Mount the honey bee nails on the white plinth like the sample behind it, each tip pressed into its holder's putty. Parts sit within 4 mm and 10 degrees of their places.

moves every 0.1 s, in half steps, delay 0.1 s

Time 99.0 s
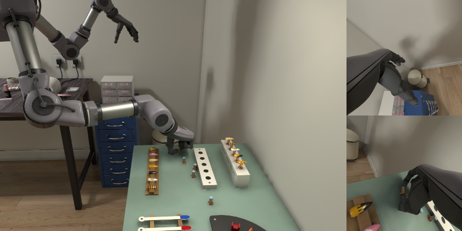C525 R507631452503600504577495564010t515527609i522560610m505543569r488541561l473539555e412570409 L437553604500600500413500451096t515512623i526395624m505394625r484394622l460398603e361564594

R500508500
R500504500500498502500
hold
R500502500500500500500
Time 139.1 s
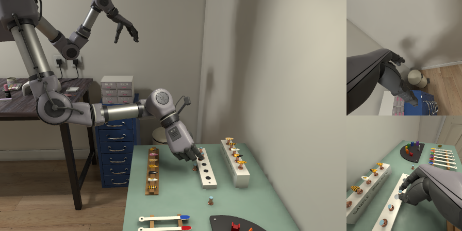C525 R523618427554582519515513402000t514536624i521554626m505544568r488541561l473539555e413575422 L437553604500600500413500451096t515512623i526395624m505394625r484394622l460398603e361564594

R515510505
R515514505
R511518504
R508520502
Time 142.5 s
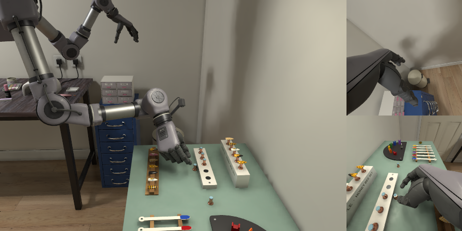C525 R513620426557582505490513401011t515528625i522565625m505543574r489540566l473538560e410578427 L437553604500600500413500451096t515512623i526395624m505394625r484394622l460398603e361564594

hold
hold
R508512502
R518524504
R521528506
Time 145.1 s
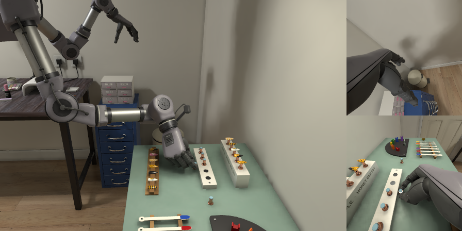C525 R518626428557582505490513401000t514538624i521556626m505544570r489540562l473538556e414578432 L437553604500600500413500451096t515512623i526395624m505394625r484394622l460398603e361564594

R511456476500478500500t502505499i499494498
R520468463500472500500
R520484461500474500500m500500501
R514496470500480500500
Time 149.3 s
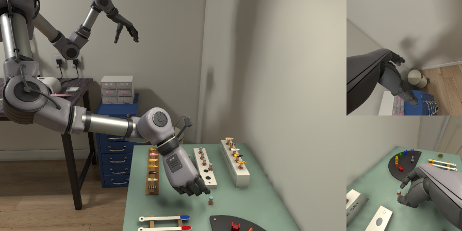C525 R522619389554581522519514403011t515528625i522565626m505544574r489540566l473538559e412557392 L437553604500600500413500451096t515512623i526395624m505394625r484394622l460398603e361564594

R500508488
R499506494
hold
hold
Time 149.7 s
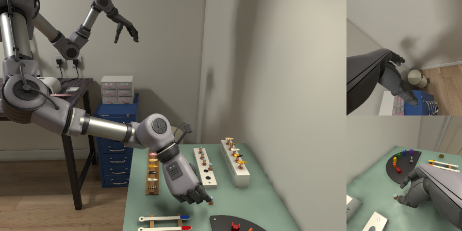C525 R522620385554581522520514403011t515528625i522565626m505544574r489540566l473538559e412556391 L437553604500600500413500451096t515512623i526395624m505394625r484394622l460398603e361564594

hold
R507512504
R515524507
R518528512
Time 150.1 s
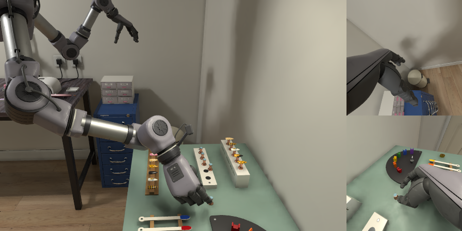C525 R523622385554581522520513403011t515528625i522565626m505544574r489540566l473538559e413557393 L437553604500600500413500451096t515512623i526395624m505394625r484394622l460398603e361564594

R516526511
R511520508
R507512506
hold
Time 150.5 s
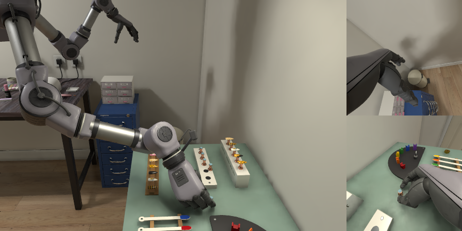C525 R526627388554581522520514403011t515528625i522565626m505544574r489540566l473538559e416563400 L437553604500600500413500451096t515512623i526395624m505394625r484394622l460398603e361564594

hold
hold
R500502500t500505500i500496500
Rt500506500i499494500
R500500500t500506500i499494500
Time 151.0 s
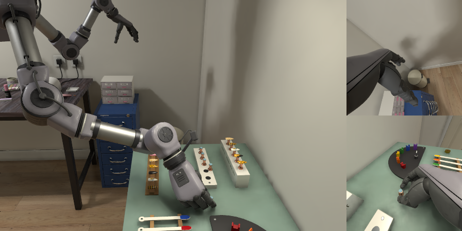C525 R527628388554581522520514403009t515529625i522564626m505544574r489540566l473538559e417563402 L437553604500600500413500451096t515512623i526395624m505394625r484394622l460398603e361564594

Rt500505500i499494500
Rt500505500i499494500
Rt500505500i499493500
Rt501503499i500496499
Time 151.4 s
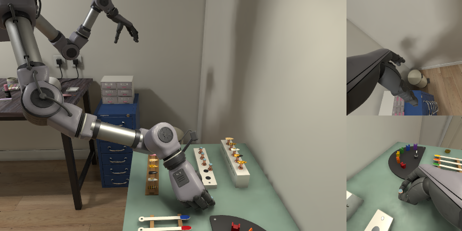C525 R527628388554581522520514403000t515536625i521557626m505544574r489540566l473538559e417563401 L437553604500600500413500451096t515512623i526395624m505394625r484394622l460398603e361564594

Rt501506497i499493496m500500498r500500498l500500498
R500494500m500500497r500500497
R502484502t501506498i500496497m500500497r500500497l500500497
R500470510t502505499m500500497r500500497
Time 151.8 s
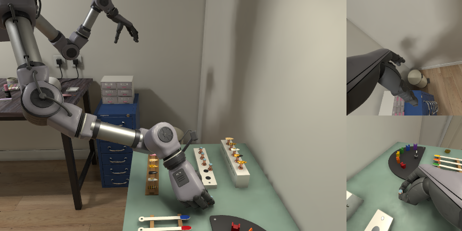C525 R527628388554581522519514403000t514536624i521555626m505544573r489540565l473538558e417563401 L437553604500600500413500451096t515512623i526395624m505394625r484394622l460398603e361564594

R497456524500502500500m500500497r500501498l500501498
R494456542500504500500t501504499r500501498
R492470558500504500500
R490486567500504500500t501505498m500500499l500500499
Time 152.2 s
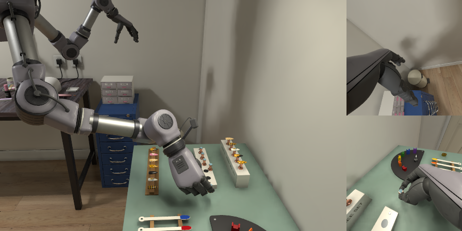C525 R526619393554581521518513403000t515537624i521556626m505544569r489541561l473539555e415561398 L437553604500600500413500451096t515512623i526395624m505394625r484394622l460398603e361564594

R491496565500504500500t501506498i499494498r500500499
R494502552m500500499l500500499
R497504534500502500500m500500499
R498504520
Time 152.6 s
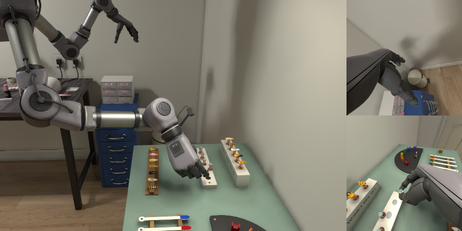C525 R524617406555581520515513402000t514537624i521556626m505544568r488541560l473539554e414566404 L437553605500600500413500451096t515512623i526395624m505394625r484394622l460398603e361564594

R498504512
hold
R500502500
hold
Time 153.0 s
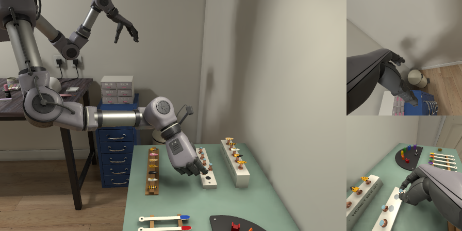C525 R524618409555581519515513402000t514537624i521556626m505544567r488541560l473539554e414568407 L437553604500600500413500451096t515512623i526395624m505394625r484394622l460398603e361564594

hold
hold
R507504504
R515508507
R516512509
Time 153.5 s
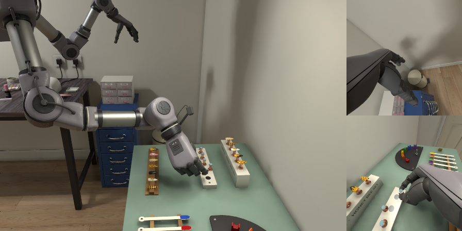C525 R524619409555581519515513402000t514537624i521556626m505544567r488541560l473539554e414569408 L437553604500600500413500451096t515512623i526395624m505394625r484394622l460398603e361564594

R515514507
R509518504
R504518503
R500514502
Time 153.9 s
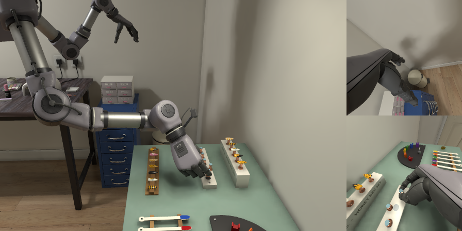C525 R527622411555581519515513402000t514537624i521556626m505544567r488541560l473539554e417570413 L437553604500600500413500451096t515512623i526395624m505394625r484394622l460398603e361564594

R500508500
Rt502505499m500500499r500501499l500501499
hold
hold
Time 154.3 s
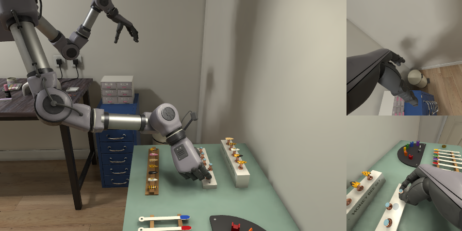C525 R528624411555581519515513402000t514537624i521556626m505544567r488541559l473539554e417571414 L437553604500600500413500451096t515512623i526395624m505394625r484394622l460398603e361564594

Rt502504499i500495498
Rt500501500i500498500
Rt499500500i500501500
Rt500499500
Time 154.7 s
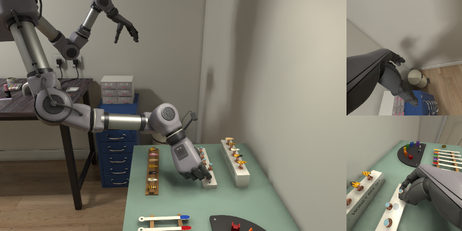C525 R527624411555581519515513402000t515536624i521556626m505544566r488542559l472540553e417571414 L437553604500600500413500451096t515512623i526395624m505394625r484394622l460398603e361564594

Ri500501500
Rt500499500i500501500
Rt500497500i500503500
Rt500493500i501507500m500500503r500499502l500499502
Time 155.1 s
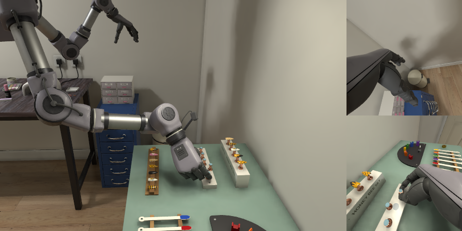C525 R527624411555581519515513402001t515535624i521558626m505544566r488542559l472540553e417571414 L437553604500600500413500451096t515512623i526395624m505394625r484394622l460398603e361564594

Rt500494500m500500505r500499504l500499504
Rm500500506r500499505l500499504
Rm500500504r500499504l500499504
Rt501500500m500500503r500499503
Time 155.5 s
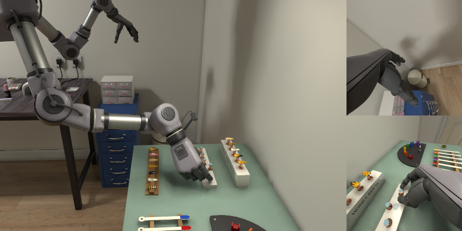C525 R527624411555581519515513402010t514529624i522564626m505544571r489541563l473538557e417571414 L437553604500600500413500451096t515512623i526395624m505394625r484394622l460398603e361564594

R500498500
R496490499r500500501
R489480496
R479466494
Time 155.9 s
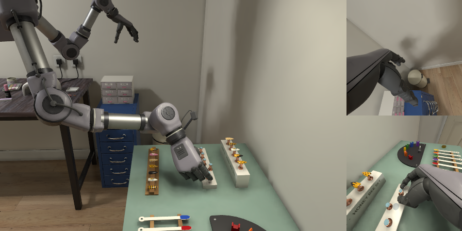C525 R527623411555581519515513402010t515529624i522565626m505543574r489540566l473538559e417571413 L437553605500600500413500451096t515512623i526395624m505394625r484394622l460398603e361564594

R471458494
R468464498
R469474502
R475484503
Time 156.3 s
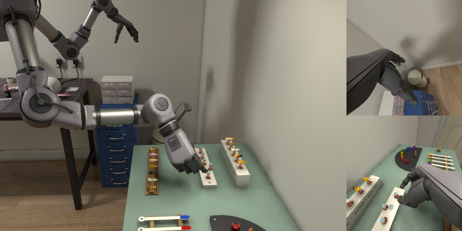C525 R521615410555581519515513402010t515529624i522565626m505544574r489540566l473538559e412567404 L437553604500600500413500451096t515512623i526395624m505394625r484394622l460398603e361564594

R485492501
R494496501
hold
hold
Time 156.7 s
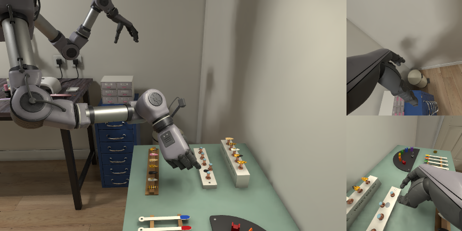C525 R518613411555581519515513402010t515529624i522565626m505544574r489540566l473538559e409565400 L437553604500600500413500451096t515512623i526395624m505394625r484394622l460398603e361564594

hold
R506500509500510502500
R510498520500522502500
R515498528499530504500
R513500525499534506500
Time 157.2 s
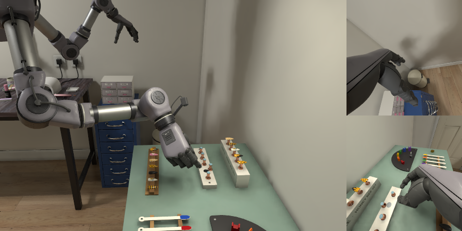C525 R519612413556582515507513401010t515529624i522565626m505544574r489540566l473538559e412569406 L437553604500600500413500451096t515512623i526395624m505394625r484394622l460398603e361564594

R513502525499536504500
R513502525499536504500
R513504525499536506500
R514504523499536506500
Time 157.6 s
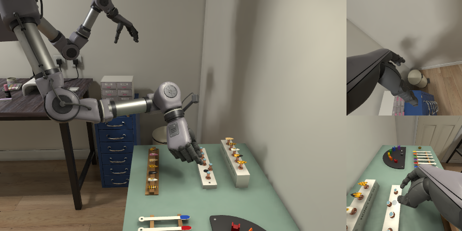C525 R521613417555584500480513403010t515529624i522565626m505544574r489540566l473538559e421573424 L437553604500600500413500451096t515512623i526395624m505394625r484394622l460398603e361564594

R514506523499536506500
R514508521499534504500
R514508519499526504500
R511510515499518504500
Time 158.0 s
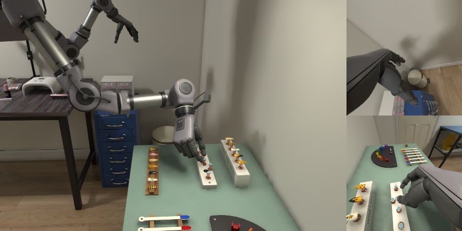C525 R524614422549586485454511412010t515529624i522565626m505544574r489540566l473538559e432571440 L437553604500600500413500451096t515512623i526395624m505394625r484394622l460398603e361564594

R509508508
R505506505
hold
hold
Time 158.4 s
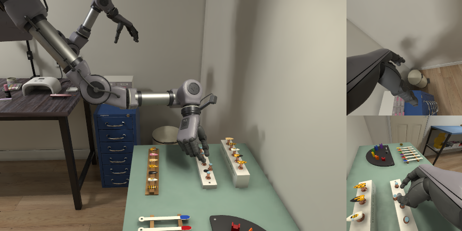C525 R526616424546587481447510416010t515529624i522565626m505544574r489540566l473538559e437568446 L437553604500600500413500451096t515512623i526395624m505394625r484394622l460398603e361564594

hold
R508512500
R515526499
R519530498
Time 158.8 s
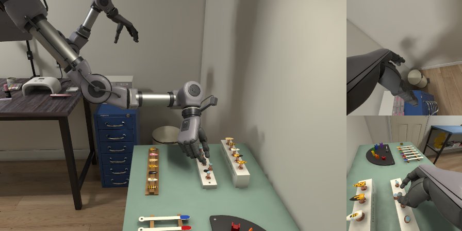C525 R527617424546587481447510416010t515529624i522565626m505544574r489540566l473538559e438568446 L437553604500600500413500451096t515512623i526395624m505394625r484394622l460398603e361564594

R517526497
R511518498
R506512499
hold
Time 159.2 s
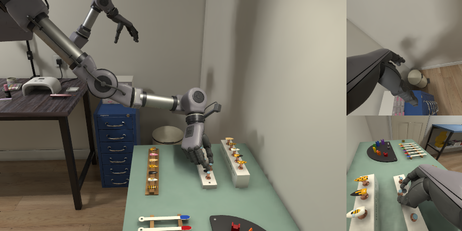C525 R530623424546587481447510416010t515529624i522565626m505544574r489540566l473538559e442564450 L437553604500600500413500451096t515512623i526395624m505394625r484394622l460398603e361564594

hold
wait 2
Rt500503500i500495500
Rt500505500i500493500
Rt500505500i500493499
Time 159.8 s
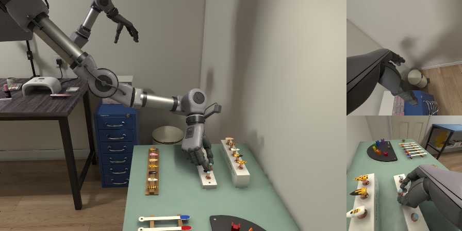C525 R531623424546587481447510416010t515529624i522564626m505544574r489540566l473538559e443564450 L437553604500600500413500451096t515512623i526395624m505394625r484394622l460398603e361564594

Rt500505500i500493499
Rt500504500i500494500
Rt500504500i500500499
R502500500t500501500i500497499
